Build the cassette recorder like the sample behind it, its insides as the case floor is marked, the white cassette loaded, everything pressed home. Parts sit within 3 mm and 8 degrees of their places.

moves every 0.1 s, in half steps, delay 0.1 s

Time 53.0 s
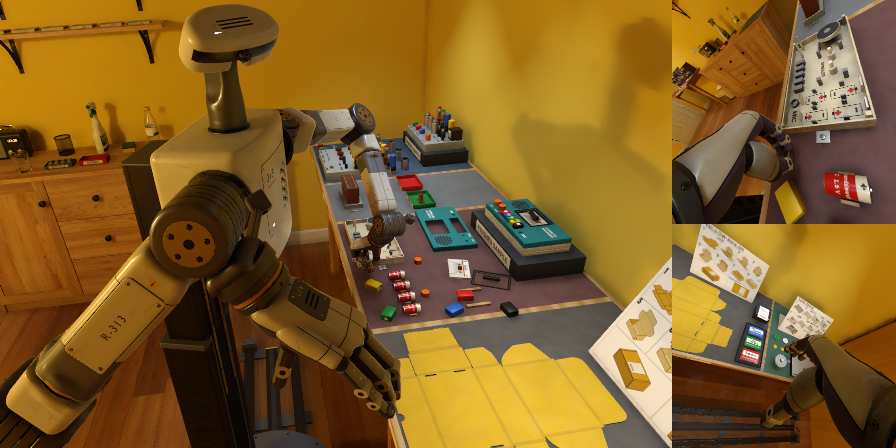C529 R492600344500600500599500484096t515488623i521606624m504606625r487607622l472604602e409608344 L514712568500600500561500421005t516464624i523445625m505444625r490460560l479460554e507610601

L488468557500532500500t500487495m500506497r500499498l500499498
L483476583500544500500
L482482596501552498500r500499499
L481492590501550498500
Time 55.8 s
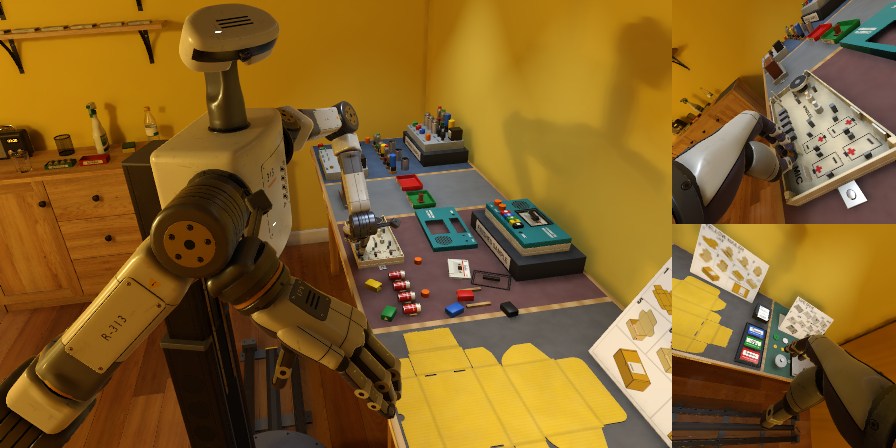C529 R492600344500600500599500484096t515488623i521606624m504606625r487607622l472604602e409608345 L509713594499598518514518403005t515464624i523445625m505443625r490458556l478458551e494609609

L499506504481502497500
L499506504484500499500
hold
hold
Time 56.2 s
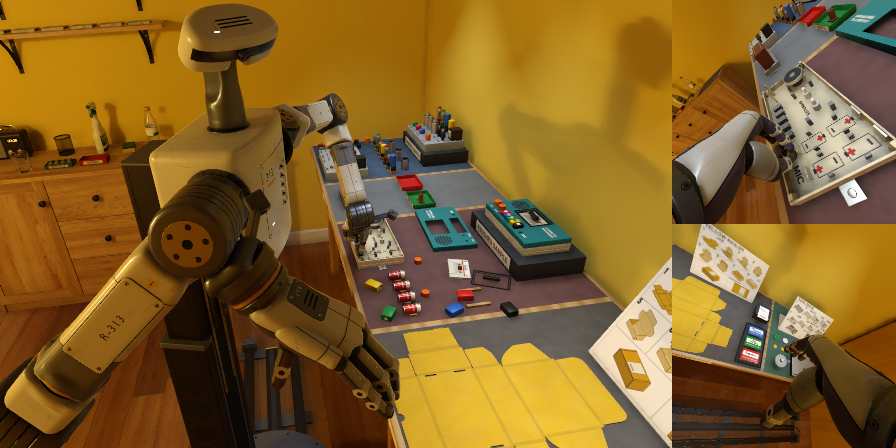C529 R492600344500600500599500484096t515488623i521606624m504606625r487607622l472604602e409608345 L509713594501600505514505401005t515463624i523445625m505443625r490458556l478458551e488605612

hold
L500506500t501486495i498508496m500509496r500499500
L500508500m500510496
L500512500
L500516500i499508497
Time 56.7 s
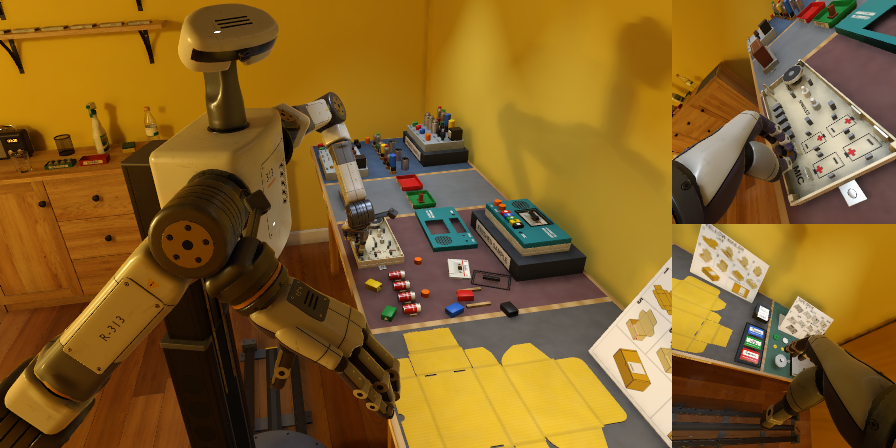C529 R492600344500600500599500484096t515488623i521606624m504606625r487607622l472604602e409608345 L509714594501600504514503401004t515464624i523445624m506443625r490457556l478458551e487604613

L500518500
L500516500
hold
L500514500
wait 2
L500508500t501492498i499503499m500504499
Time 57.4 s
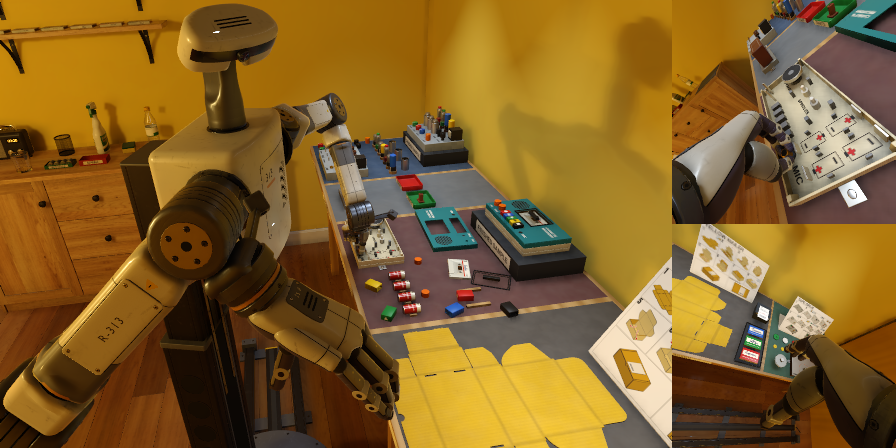C529 R492600343500600500599500484096t515488623i521606624m504606625r487607622l472604602e409608345 L509715595501600504514504401004t515464624i524446624m506443624r490457556l478458551e488605612

L500502500t500499500i500499500m500501500
Lt500502500i500498500m500498500
L500502500t500504500i500496500m500496500
L500498500t500506500i500492500m500493500r500501502l500501501
